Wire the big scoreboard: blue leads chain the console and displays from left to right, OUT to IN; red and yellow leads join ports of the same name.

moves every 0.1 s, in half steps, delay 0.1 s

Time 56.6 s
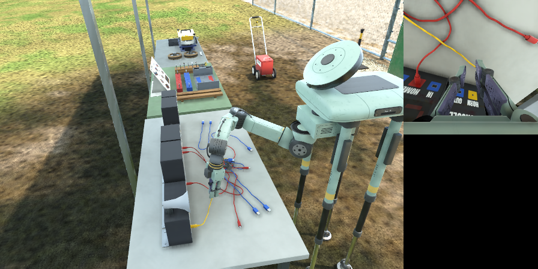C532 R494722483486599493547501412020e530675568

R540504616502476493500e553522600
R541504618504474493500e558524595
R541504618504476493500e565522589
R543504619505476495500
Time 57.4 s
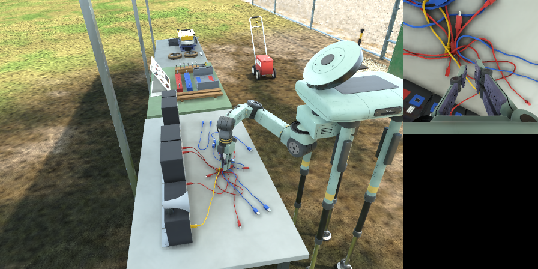C532 R511724532494600494574500433017e558685608

R543504617503480495500e612490553
R540506614503478497500e609494543
R539508610505478497500e603492533
R534516597505476497500e588496522
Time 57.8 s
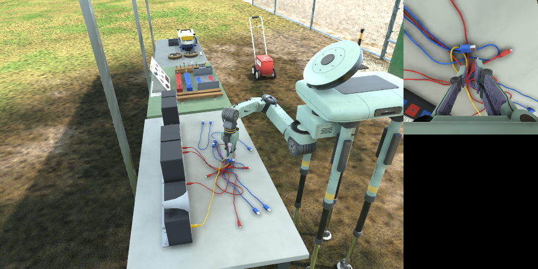C532 R520725557497600496584500446017e582684620

R528524584505476497500e572504516
R521526563505478497500
R516524541505484497500
R507516521504490499500
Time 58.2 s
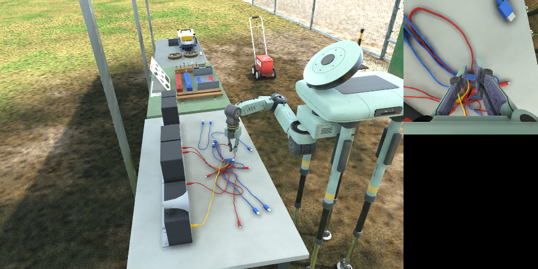C532 R526729573500600499592500460017e598685624

hold
hold
hold
R501514498
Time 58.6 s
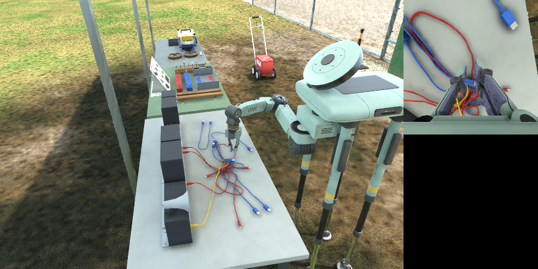C532 R526731574500600500593500463017e599687625

R505528497
R505538497
R506538499
R502530500
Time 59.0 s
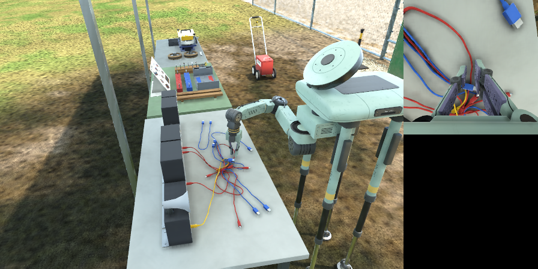C532 R527737574500600500593500462017e600690625

R500520500
R500512500
hold
R500504500500500500483
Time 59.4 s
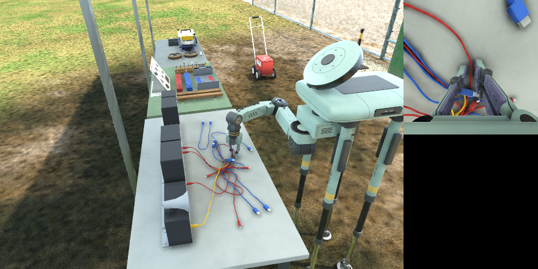C532 R527740574500600500593500462016e600693626

hold
hold
hold
hold
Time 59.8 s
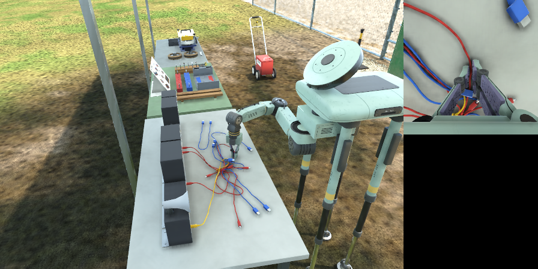C532 R528741574500600500593500462004e600693626

hold
hold
hold
hold
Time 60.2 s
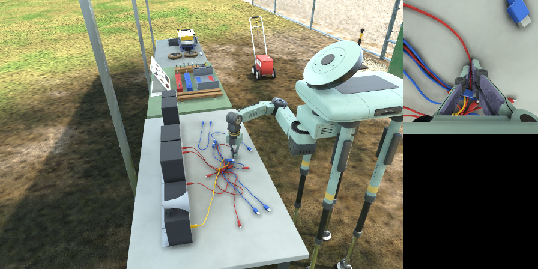C532 R528741574500600500593500462003e600693626

hold
R506500517500498500500e516494500
R512498534500496500500
R517498545500496500500
